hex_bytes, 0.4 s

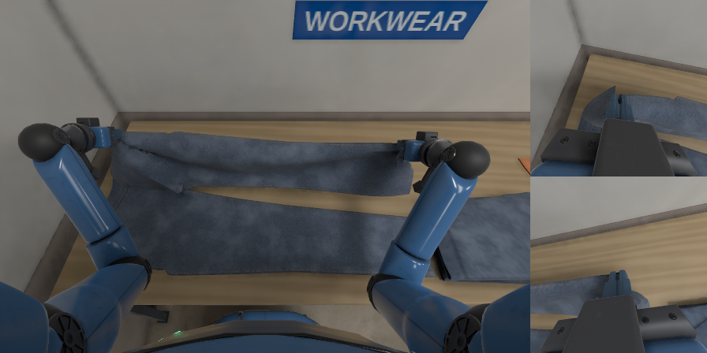R 394 517 472, 1 65 76, 100 -1 -1, 5. L -426 494 494, 0 65 76, 100 0 0, 5. Base. Head 0 55. Camera 1535, 0 82 57, 100 0 0

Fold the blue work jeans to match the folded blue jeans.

7DE7FF7D380D81080AFFF7E38057D381180E814FFF800800800800800
